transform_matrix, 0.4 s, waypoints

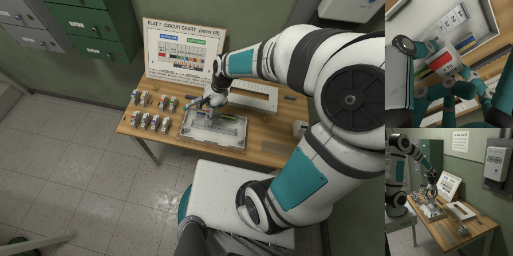R 417 213 138, 0 10 -99, 100 5 1, 38, tips 0 -38 147, 111 -36 130, 12 18 147, -12 18 147, 20 7 93. Base. Camera 2 202 760, 43 10 -90, 23 -97 0
matrix: -0.045 0.999 0.000 0.417 0.994 0.045 0.104 0.213 0.104 0.005 -0.995 0.138; gripper: 0.038; thumb: 0.000 -0.038 0.147; index: 0.111 -0.036 0.130; middle: 0.012 0.018 0.147; ring: -0.012 0.018 0.147; little: 0.020 0.007 0.093
base: 0.000 0.000 0.000

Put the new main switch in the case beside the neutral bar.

matrix: -0.004 1.000 0.001 0.397 0.993 0.003 0.120 0.258 0.120 0.002 -0.993 0.114; gripper: 0.023; thumb: 0.000 -0.022 0.142; middle: 0.007 0.007 0.142; ring: -0.008 0.008 0.143
